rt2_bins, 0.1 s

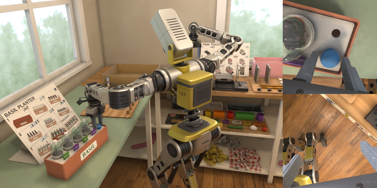R 281 -350 1117, 0 0 -100, 0 -100 0, 110. L 184 464 924, 0 0 -100, 49 -87 0, 44. Base. Camera -924 927 1583, 76 -52 -39, -58 -81 -6

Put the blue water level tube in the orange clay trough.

0 128 128 128 128 128 128 0 129 128 135 128 128 128 154 128 128 128
